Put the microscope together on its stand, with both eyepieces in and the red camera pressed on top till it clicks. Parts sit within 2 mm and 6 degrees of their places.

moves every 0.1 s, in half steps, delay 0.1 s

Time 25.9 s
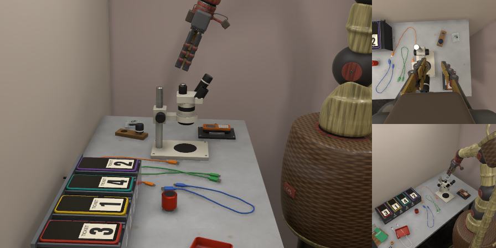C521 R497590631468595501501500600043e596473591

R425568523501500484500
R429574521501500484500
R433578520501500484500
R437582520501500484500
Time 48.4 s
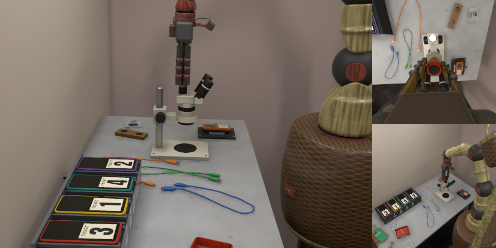C521 R502596613498600501501499600040e590474586

R502500498500500500519
hold
hold
hold
hold
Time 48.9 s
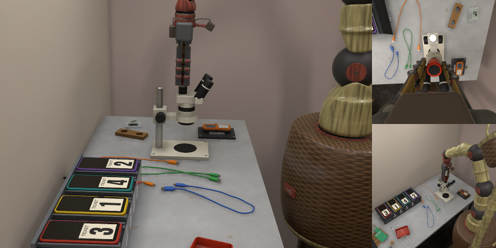C521 R501596613499600501501499600053e589474586

R504496500
hold
hold
R502488500
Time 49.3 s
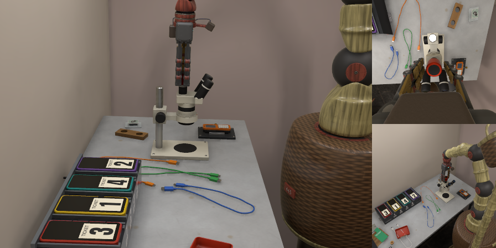C521 R502596613499600501501499600059e590474586

R502476498
R504454498
R504432498
R512418500
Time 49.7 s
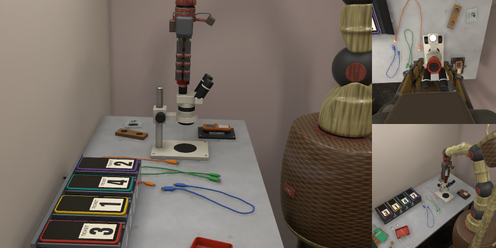C521 R502588613498600501501499600059e593472585

R526420499
R538430499
R542448498
R538466499
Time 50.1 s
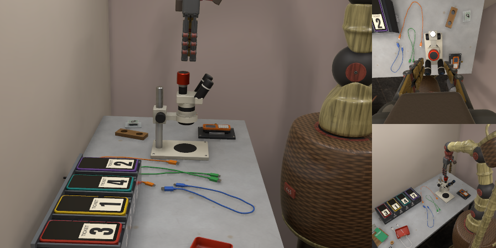C521 R508574613498600501501499600059e603469583

R526478499
R516488499
hold
hold
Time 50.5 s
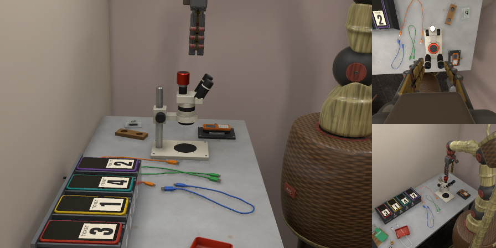C521 R512571613498600501501499600059e607468582

hold
hold
hold
hold
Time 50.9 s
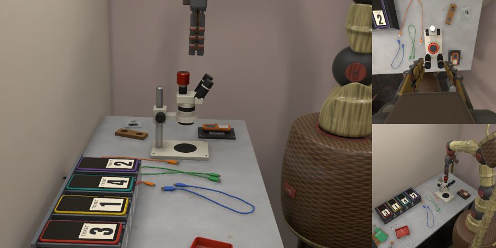C521 R512571613499600501501499600059e607468582

hold
hold
hold
hold
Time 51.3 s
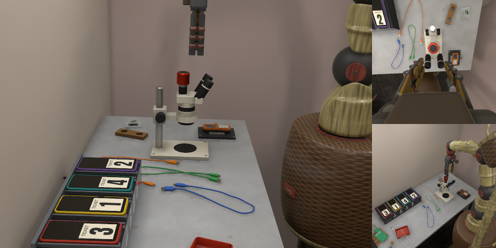C521 R512571613499600501501499600059e607468582

done
